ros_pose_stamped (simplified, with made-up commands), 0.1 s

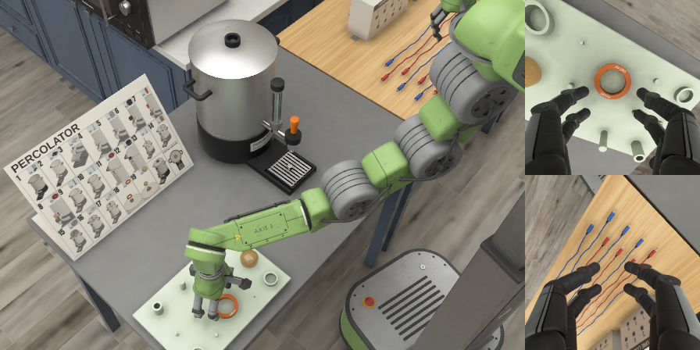R 495 -297 211, 0 0 -100, 57 82 0, 34, tips 19 -25 147, 18 25 146, -18 25 146, -18 -25 146. L 205 676 49, 0 0 -100, -64 77 0, 68, tips 18 42 146, 18 -42 147, -18 -42 146, -18 41 146. Base. Camera -290 873 1256, 49 -33 -81, -54 -84 1
right_pose: {position: {x: 0.4949, y: -0.2972, z: 0.2106}, orientation: {x: 0.299, y: 0.954, z: -0.001, w: 0.001}}
right_gripper: {position: 0.0336}
right_thumb: {thumb_x: 0.0186, thumb_y: -0.0248, thumb_z: 0.1465}
right_index: {index_x: 0.0184, index_y: 0.0248, index_z: 0.1465}
right_middle: {middle_x: -0.0184, middle_y: 0.0247, middle_z: 0.1465}
right_ring: {ring_x: -0.0184, ring_y: -0.0251, ring_z: 0.1465}
left_pose: {position: {x: 0.2054, y: 0.6761, z: 0.0486}, orientation: {x: 0.341, y: -0.940, z: -0.002, w: 0.001}}
left_gripper: {position: 0.0676}
left_thumb: {thumb_x: 0.0184, thumb_y: 0.0418, thumb_z: 0.1464}
left_index: {index_x: 0.0184, index_y: -0.0417, index_z: 0.1465}
left_middle: {middle_x: -0.0184, middle_y: -0.0420, middle_z: 0.1465}
left_ring: {ring_x: -0.0184, ring_y: 0.0412, ring_z: 0.1462}
base: {forward: 0.0000, left: 0.0000, turn_left: 0.000}

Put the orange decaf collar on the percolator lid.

right_pose: {position: {x: 0.4949, y: -0.2971, z: 0.2106}, orientation: {x: 0.299, y: 0.954, z: 0.000, w: 0.001}}
right_gripper: {position: 0.0339}
right_thumb: {thumb_x: 0.0186, thumb_y: -0.0245, thumb_z: 0.1466}
right_index: {index_x: 0.0184, index_y: 0.0253, index_z: 0.1469}
right_middle: {middle_x: -0.0184, middle_y: 0.0243, middle_z: 0.1470}
right_ring: {ring_x: -0.0184, ring_y: -0.0245, ring_z: 0.1465}
left_pose: {position: {x: 0.2038, y: 0.6749, z: 0.0401}, orientation: {x: 0.345, y: -0.939, z: 0.000, w: 0.000}}
left_gripper: {position: 0.0679}
left_thumb: {thumb_x: 0.0184, thumb_y: 0.0415, thumb_z: 0.1464}
left_index: {index_x: 0.0184, index_y: -0.0420, index_z: 0.1466}
left_middle: {middle_x: -0.0184, middle_y: -0.0423, middle_z: 0.1465}
left_ring: {ring_x: -0.0184, ring_y: 0.0410, ring_z: 0.1462}
